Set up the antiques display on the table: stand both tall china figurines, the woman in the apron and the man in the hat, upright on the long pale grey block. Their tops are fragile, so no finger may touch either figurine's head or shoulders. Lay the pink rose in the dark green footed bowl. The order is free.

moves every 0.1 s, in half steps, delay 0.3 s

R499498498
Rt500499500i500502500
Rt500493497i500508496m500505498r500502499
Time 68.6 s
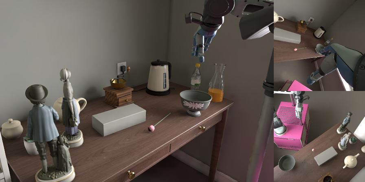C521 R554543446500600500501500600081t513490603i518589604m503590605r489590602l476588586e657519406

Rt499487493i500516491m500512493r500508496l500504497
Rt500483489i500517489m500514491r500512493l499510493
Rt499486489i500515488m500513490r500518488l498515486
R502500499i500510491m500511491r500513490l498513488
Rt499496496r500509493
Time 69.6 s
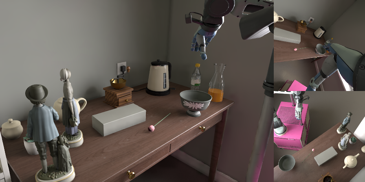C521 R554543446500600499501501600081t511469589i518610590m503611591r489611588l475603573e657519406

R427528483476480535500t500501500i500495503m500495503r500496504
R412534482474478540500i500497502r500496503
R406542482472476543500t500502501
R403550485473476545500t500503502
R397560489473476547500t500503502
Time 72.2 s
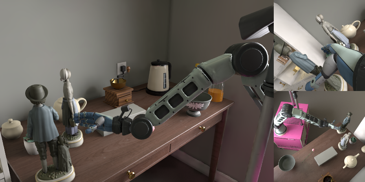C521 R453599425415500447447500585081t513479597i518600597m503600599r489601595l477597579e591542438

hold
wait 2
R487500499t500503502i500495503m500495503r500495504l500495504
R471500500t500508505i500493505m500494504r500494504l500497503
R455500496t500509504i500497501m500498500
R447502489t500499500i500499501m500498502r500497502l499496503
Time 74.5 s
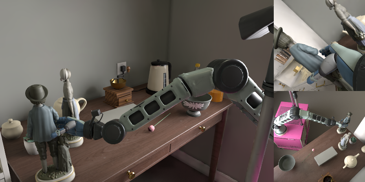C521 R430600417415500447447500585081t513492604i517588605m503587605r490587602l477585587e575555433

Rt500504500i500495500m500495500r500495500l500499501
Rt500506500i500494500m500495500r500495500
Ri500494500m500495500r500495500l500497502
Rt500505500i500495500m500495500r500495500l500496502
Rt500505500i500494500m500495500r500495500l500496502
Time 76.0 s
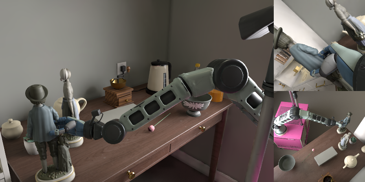C521 R430600417415500447447500585044t513508604i517564605m503564605r490564602l477571592e575555433

Rt503542486i500478494m500489496r500494499
Rr500493498
Rt503541485i499476493m500486496l500496500
hold
hold
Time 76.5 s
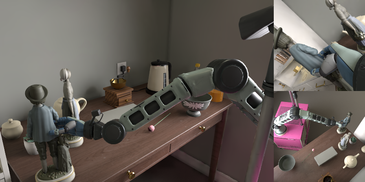C521 R430600417415500447447500585039t513511605i518562605m503562605r490561602l477561591e575555433

hold
R501478498
R502454499500502500500
R515428508501504502500
R532418518501506502500t505541484l500498500
R553432535498512501500
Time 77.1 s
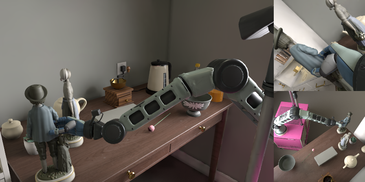C521 R430599417415501447447500585038t512511605i516562605m502562605r489560602l476557592e576555433

R574454550498518501500
R584470558500520500500
R585476562500520500500
R582480565500522500500e563458489
R577480570500522500500e559464488
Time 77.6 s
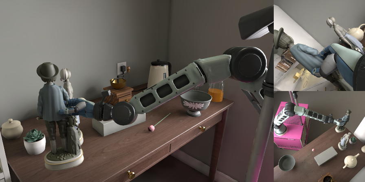C521 R440583425411500455455500589038t512512605i516562605m502561605r489560602l476556592e589543431

R567478577500522500500
R557478588500524500500
R542478592501524502500
R531480597501524502500
R517482599500524500500
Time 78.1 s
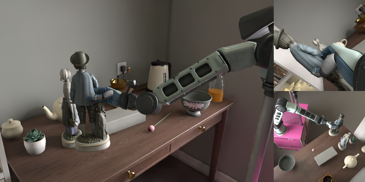C521 R461578445403500474474500597037t513512604i516562605m502561605r489560602l476556592e606532429

R507482602500522500500
R497482602500522500500
R492482600500522500500
R491482602500522500500e469518515
R491488598501520502500t503541484i501476492m502486495r501494499l499500500
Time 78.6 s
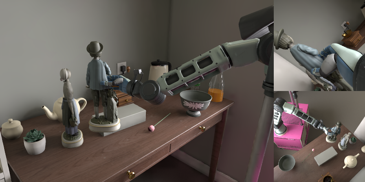C521 R468574473400500496496500600037t513512604i516562605m502561605r489560602l476556592e609531433

R491500581501518502500
R494518568500514500500
R497528534500508500500
R501530512
R502516499t506542485i499478493l500498500
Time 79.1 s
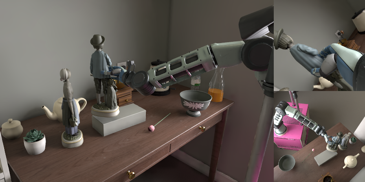C521 R466573500401500515515500599038t512511604i518562605m503561605r489560602l476557592e600536438

R504502499
hold
hold
R501494498501500502500
hold
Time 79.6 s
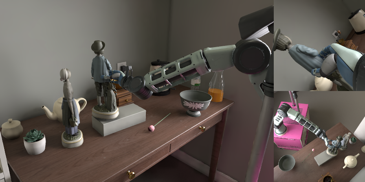C521 R465579506402500519519500598038t511511604i518561605m504561605r490561602l476557592e597539441

R501496498498500501500
R503502497496500499500
R503504497496500499500t507542485m500487496r500493498l500499500
R501506498
R501506498
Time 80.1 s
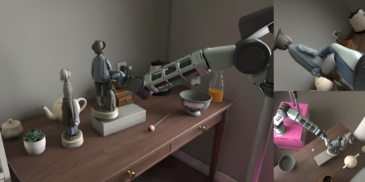C521 R465579506402500519519501598038t511511604i518561605m504561605r490561602l476557592e597539441

R501506498
R504506499
R503506497
R501510498
R502494499500500500500
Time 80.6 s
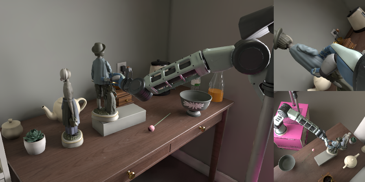C521 R465582505402501519519502598038t513511604i517561605m503561606r489560602l476556592e596540441

hold
hold
Rt504542484l501500500
R501496498
hold
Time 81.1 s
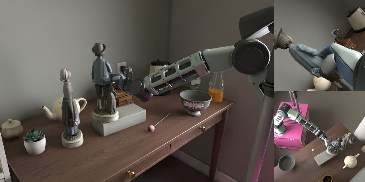C521 R465583506402501519519502598038t513511605i518561605m503561606r489560602l476556592e596540441

R501498498t503537488i499481494m500489496r501495499
Rt501516498i500492499m500495499r500498500
Rt500499500i500501500m500501500r500501500l500501500
Rt500498500i500502500m500502500r500502500l500502500
Rt500498500i500503500m500503500r500503500l500504500
Rt501498499i500504500m500504500r500504500l500505500
R502498499499500498500t501495499i500510500m500510500r500510500l500515500
Rt501489499i500517500m500517500r500516501l499521498
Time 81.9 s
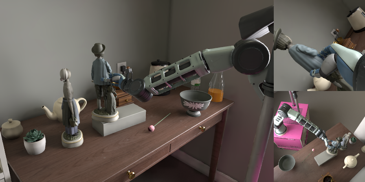C521 R465583505402501519519502598043t513507605i517563605m503562606r490561602l477558592e596540441

Rt500483498i500519499m500522499r500519500l499521495
Rt499480495i500524493m500523496r500523497l500520490
Rt499483494i500520492m500519494r500522493l501518488
Rt499490495m500513494l501512491
Rt499496497r500508496
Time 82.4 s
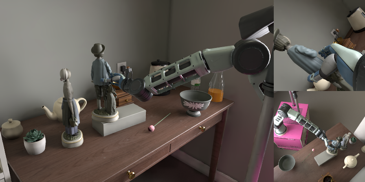C521 R465583506402502519519502598080t513491603i518583605m503584606r489581603l475583589e596540441

hold
Rt501500500
R503496497t501500500
R505496496
R521496494
